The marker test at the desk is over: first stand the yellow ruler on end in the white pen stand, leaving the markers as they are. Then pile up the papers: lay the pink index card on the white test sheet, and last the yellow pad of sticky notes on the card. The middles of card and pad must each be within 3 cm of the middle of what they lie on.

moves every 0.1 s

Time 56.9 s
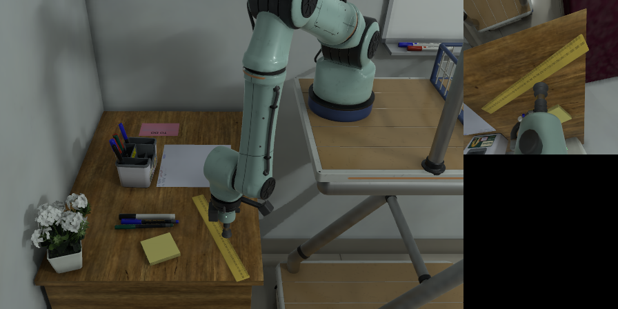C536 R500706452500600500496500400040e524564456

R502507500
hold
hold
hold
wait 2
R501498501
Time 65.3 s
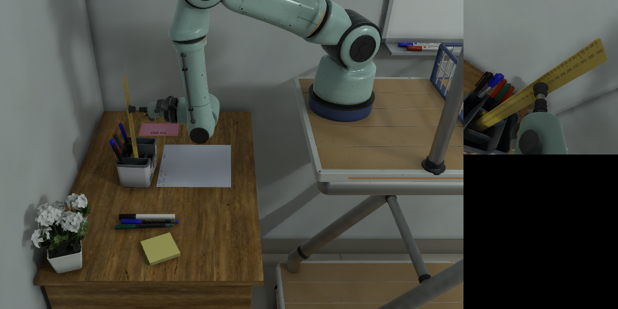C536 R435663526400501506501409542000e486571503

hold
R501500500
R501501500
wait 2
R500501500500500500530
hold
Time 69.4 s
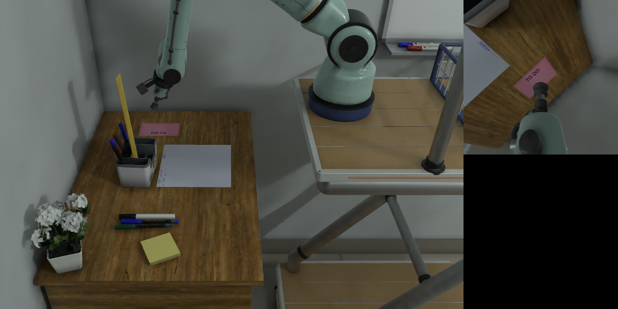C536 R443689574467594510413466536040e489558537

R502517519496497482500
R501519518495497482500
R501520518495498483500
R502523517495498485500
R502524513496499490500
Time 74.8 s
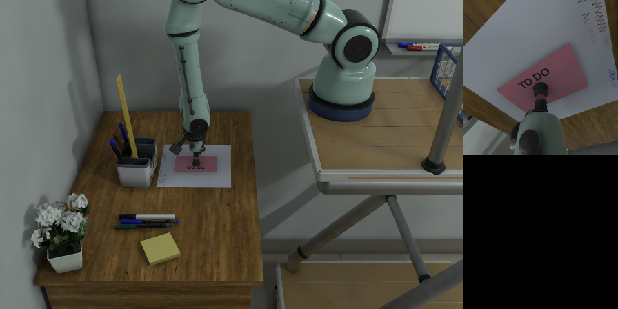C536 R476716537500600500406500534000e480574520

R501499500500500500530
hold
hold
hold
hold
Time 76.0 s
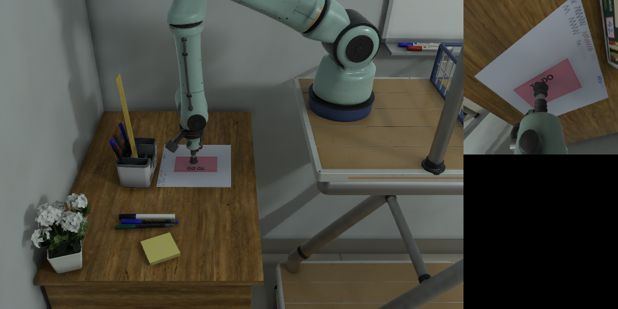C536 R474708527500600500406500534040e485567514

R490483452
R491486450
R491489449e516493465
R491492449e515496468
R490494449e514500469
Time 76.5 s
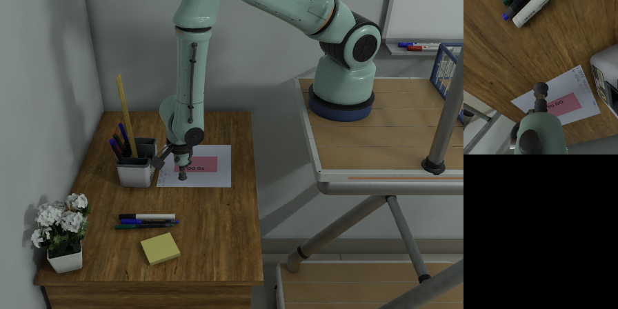C536 R469702500500600500406500534040e494562495

R490495449e514502470
R491496449e513504471
R491497449e513506472
R491499449e511509473
R491500449e510512475
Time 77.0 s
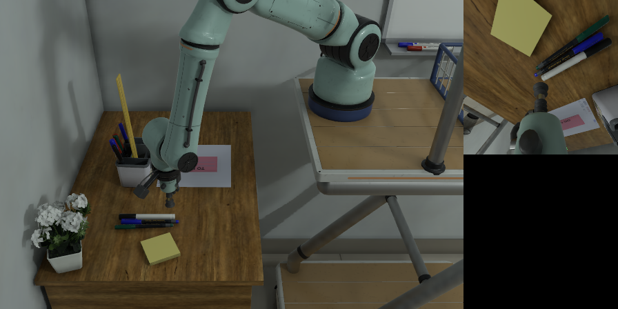C536 R464701471500600500406500534040e501565479

R491502451
R491505455
R493507465
R496509475
R499506487
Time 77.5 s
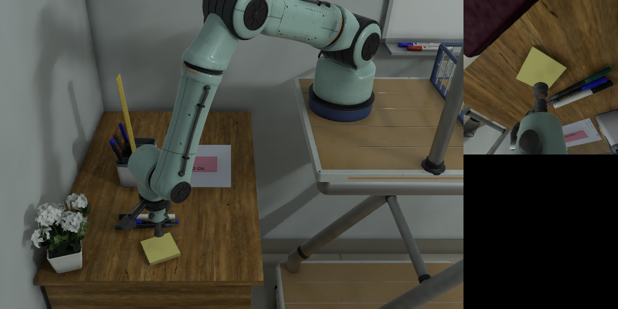C536 R460705452500600500406500534040e504574468

hold
hold
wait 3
R500498501
hold
hold
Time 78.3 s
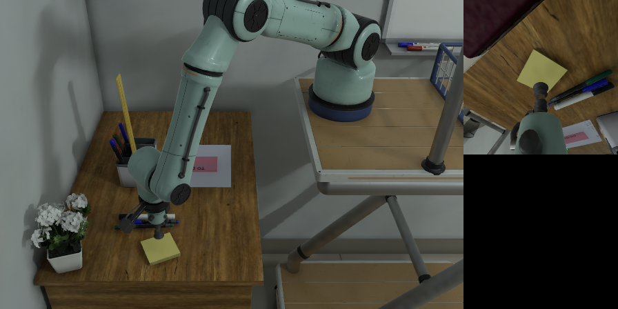C536 R459705451500600500406500534040e504574467

R501499501
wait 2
R501509501500500500460
R501519501
R501520501
R501515500
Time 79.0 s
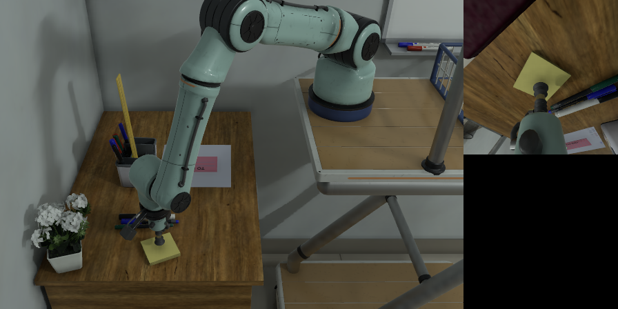C536 R459712452500600500406500534000e503580466

R501511500
R501507500
hold
hold
R502488509
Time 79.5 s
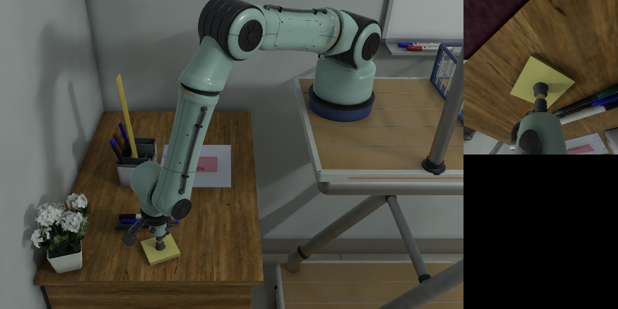C536 R459715452500600500406500534000e502583465

R504476520
R507473533
R510477544e496470526
R511483551e493474530
R512487553e492479530
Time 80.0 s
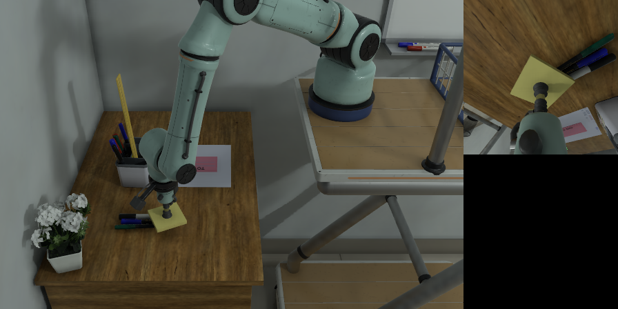C536 R463704471500600500406500534000e501568476

R512491554e491483530
R511493554
R511495554
R512497554
R512500555
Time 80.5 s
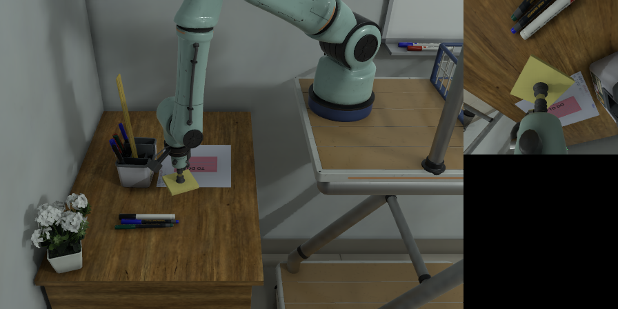C536 R469701501500600500406500534000e495561494

R512502555
R512505554
R511508552
R510513548
R509517541
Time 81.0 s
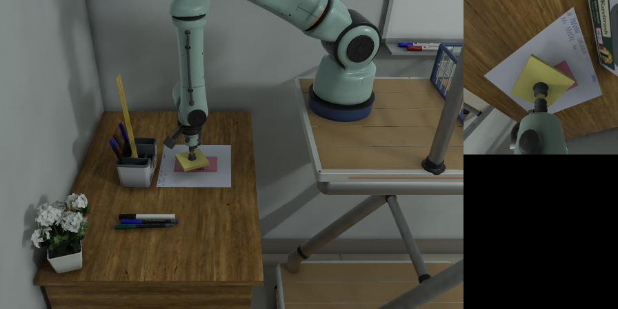C536 R475705530500600500406500534000e487563515

R507519528
R504518515
R502513506
R501507502
hold
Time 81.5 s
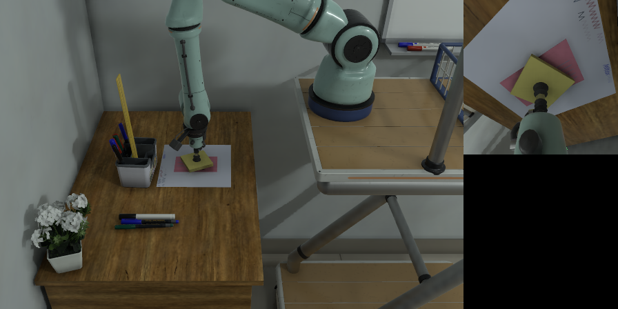C536 R477713538500600500406500534000e482572521

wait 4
R501500498
hold
hold
R500499500
hold
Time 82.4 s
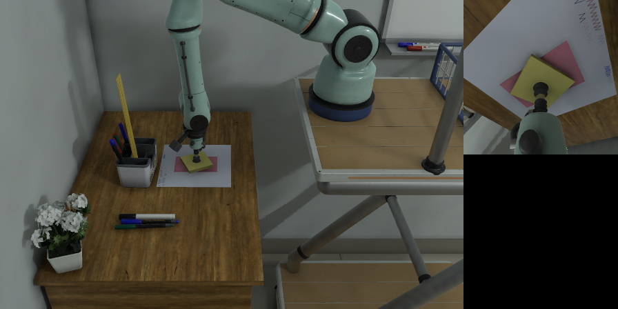C536 R476714537500600500406500534000e481572520

R501499500500500500530
hold
hold
hold
hold
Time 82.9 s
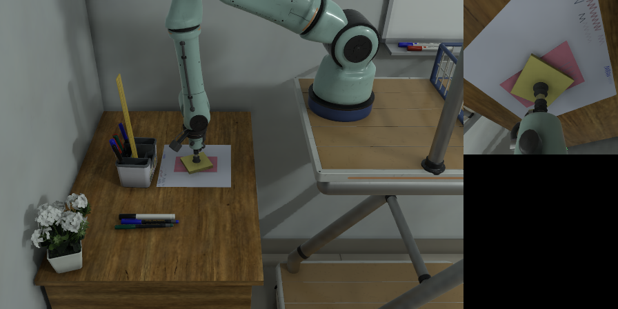C536 R477714537500600500406500534040e481572520

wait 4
R501499501
hold
hold
hold
R501485499
R501470499
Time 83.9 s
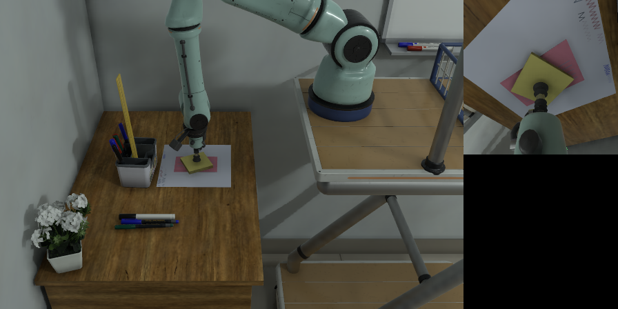C536 R477712538500600500406500534040e483570521

R500460500
R501455500
R501454500
R501456500
R501464500e526469508
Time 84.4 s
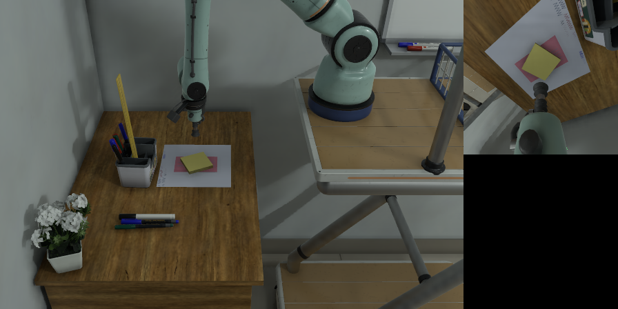C536 R477688538500600500406500534040e496548523

R500473500e520477508
R501485500e511488504
Re503497501
hold
hold
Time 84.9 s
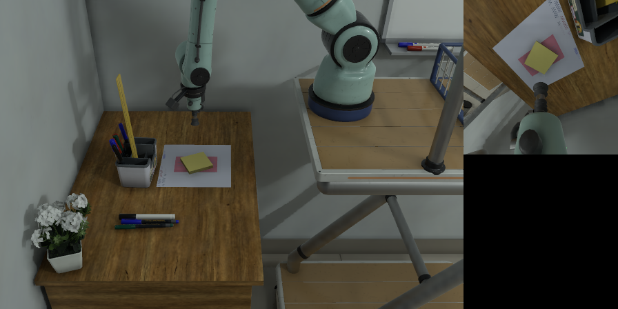C536 R477681538500600500406500534040e502542525

hold
hold
hold
hold
hold
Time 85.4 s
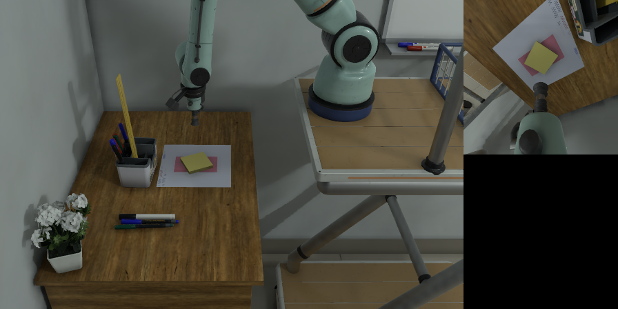C536 R477681538500600500406500534040e502542525

done
